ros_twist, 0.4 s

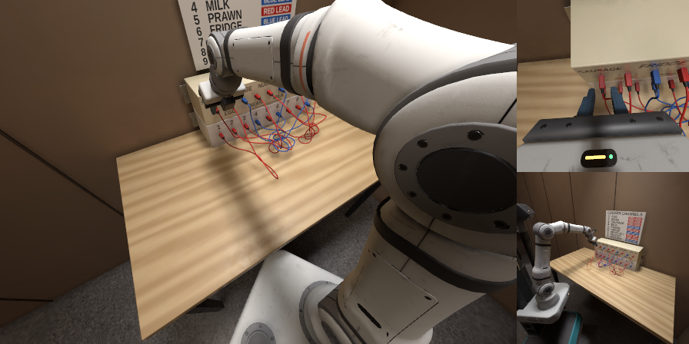R 383 510 188, 30 49 -82, 84 -54 -1, 29. Base. Head 26 52. Camera -8 183 491, 56 27 -78, 43 -90 0

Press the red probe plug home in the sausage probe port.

twist: {linear: {x: -0.011, y: -0.232, z: 0.072}, angular: {x: -0.09, y: 0.06, z: 0.00}}
gripper: {position: 0.029}
cmd_vel: {linear: {x: 0.000, y: 0.000}, angular: {z: 0.000}}
head: {pan: 0.00, tilt: 0.00}
